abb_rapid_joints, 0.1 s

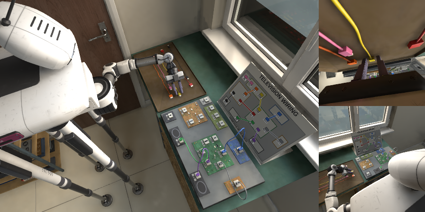R joints -84 68 89 103 -111 -83 75, 656 93 21, -2 -70 -71, 100 -3 0, 27. Torso joints 595. Base. Camera 377 -591 1006, 11 54 -83, 93 -36 -11
MoveAbsJ [-84.1,67.5,89.2,103.0,-111.0,-83.2,74.6], vmax, fine, tool0;
g_MoveTo 26.9;
Set_torso [594.8];
Set_base [0.0,0.0,0.0];

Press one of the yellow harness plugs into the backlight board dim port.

g_MoveTo 0.0;
